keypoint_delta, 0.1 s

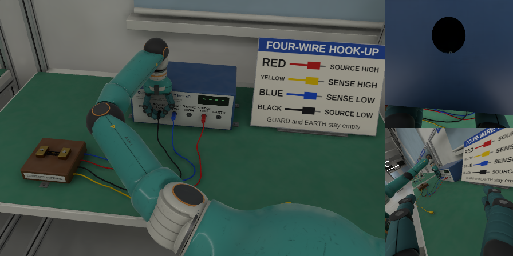R 532 589 695, -79 9 61, 60 37 71, 126, tips 0 -75 146, 12 74 147, -12 74 147. L -96 704 1003, 0 100 4, 100 0 -3, 7, tips 0 11 145, 12 -12 146, -12 -13 146. Base. Camera 768, 1 60 80, 100 -2 0

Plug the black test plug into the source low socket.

R500500500 L500500500505500499496500500t500502500i500498500m500498500 B500500500
